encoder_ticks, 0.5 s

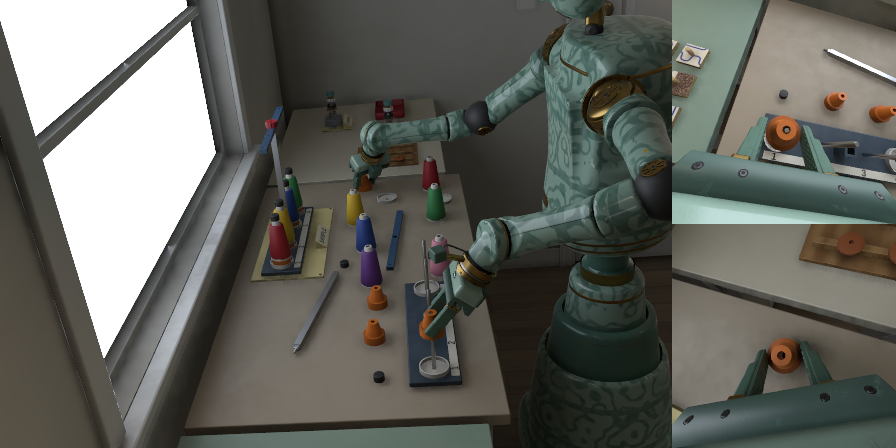R joints 45 27 -27 59 35 -93 -84, 600 -451 23, 27 -45 -85, -86 -51 1, 45. L joints 57 92 -80 121 52 -43 -113, 436 444 124, 62 2 -79, 1 -100 -1, 45. Torso joints 366. Base. Camera 449 1618 936, 11 -89 -45, -99 -7 -11
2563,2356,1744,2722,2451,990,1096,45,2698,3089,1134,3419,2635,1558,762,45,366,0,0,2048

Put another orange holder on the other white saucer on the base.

2562,2357,1745,2724,2452,988,1096,38,2621,3006,1089,3323,2429,1636,883,37,366,0,0,2048
